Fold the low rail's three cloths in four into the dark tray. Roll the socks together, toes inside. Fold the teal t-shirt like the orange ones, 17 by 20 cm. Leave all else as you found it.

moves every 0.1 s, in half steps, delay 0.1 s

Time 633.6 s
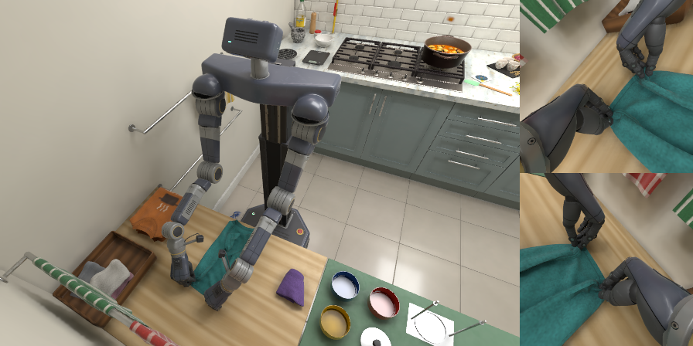C549 R411777349514599500503500400000t515538626i520552626m505553626r487548622l472549609e430719447 L438777331492599511585501552000t514460624i520447626m504451624r487453622l472451609e507714401

hold
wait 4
R500498506500500500500 L507500506
R502492507 L508494508498500500500
R502488507498502501500 L506488510
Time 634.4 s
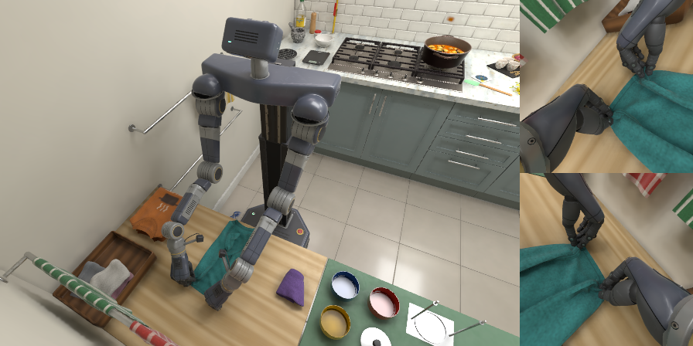C549 R411776350514599500503499400000t515538626i520552626m505553626r487548622l472549609e430719447 L439777332492599512585500552000t514460624i520447626m504451624r487453622l472451609e507715401

R500484506 L504484509
R501482504498500501500 L502482507498500501500
R503482505498500501500 L502482507
R506482508498500501500 L504480509498500501500
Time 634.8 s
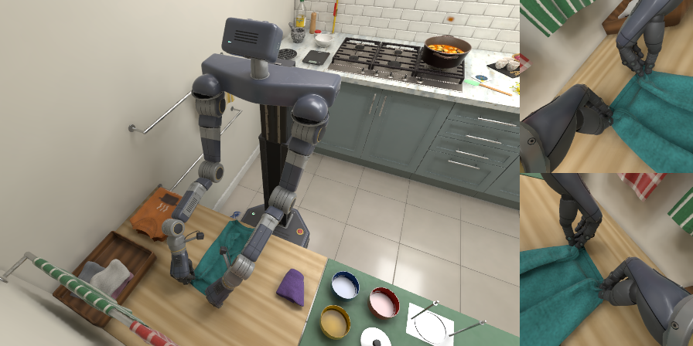C549 R411774351513599498502498400000t515538626i520552626m505553626r487547622l472549609e431720449 L440774333492599510585502552000t514460624i520447626m504451624r487453622l472451609e509717404

R507480512498500501500 L507478512498500501500
R507478512498500501500 L509478515498500501500
R507478512497500503500 L509478515498500501500
R507478514498500501500 L507478514498500501500
